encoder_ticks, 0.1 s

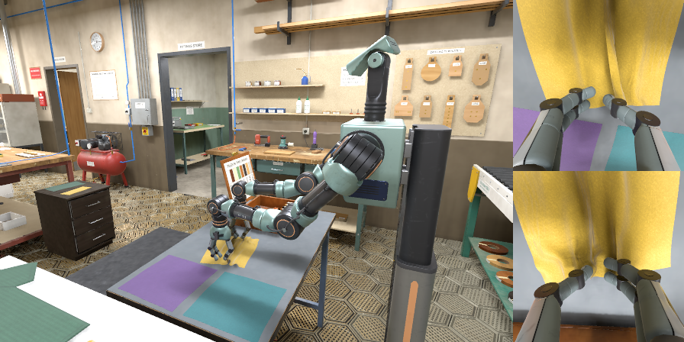R joints 44 -12 42 -5 -85 1, 621 -105 822, 0 7 -100, 99 12 1, 15, tips 0 -17 145, 12 15 146, -12 15 147. L joints 33 -13 60 -8 -92 14, 590 105 828, 3 -7 -100, -99 -12 -2, 14, tips 0 15 146, 12 -12 147, -12 -20 149. Torso joints 766. Base. Camera -1 1002 1458, 42 -88 -24, -90 -43 0
2545,1915,2524,1995,1077,2065,15,0,-17,145,12,15,146,-12,15,147,2427,1895,2731,1962,1002,2206,14,0,15,146,12,-12,147,-12,-20,149,766,0,0,2048

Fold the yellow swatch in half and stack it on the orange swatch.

2541,1914,2545,1997,1064,2075,19,0,-19,146,12,18,147,-12,17,147,2437,1896,2737,1965,985,2183,6,0,11,146,12,-9,147,-12,-10,147,766,0,0,2048
